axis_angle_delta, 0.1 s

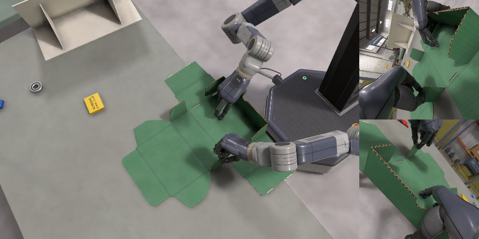R 542 -40 813, 7 -10 -99, 98 21 5, 96, tips 16 -8 122, 24 106 124, 6 107 125, -10 40 66, -21 39 60. L 696 118 870, 50 -15 -85, 3 99 -15, 0, tips 15 -37 124, 16 -54 126, 7 -44 74, -10 -40 66, -21 -39 60. Base. Camera 978 466 1989, -20 -42 -88, -83 56 -8

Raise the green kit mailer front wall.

right position: -0.3 0.1 -1.8; rotation: -0.16 0.98 0.14 4.7; gripper: 8.4; thumb: 0.0 0.0 0.0; index: 0.0 -0.1 0.0; middle: 0.4 -0.8 0.3; ring: 0.0 0.0 0.0; little: 0.0 0.0 0.0
left position: 0.2 0.0 -0.2; rotation: -0.04 1.00 -0.04 0.1; thumb: 0.0 -0.4 0.0; index: 0.0 0.2 0.0; middle: 0.0 0.0 0.0; ring: 0.0 0.0 0.0; little: 0.0 0.0 0.0
base: 0.0 0.0 0.0
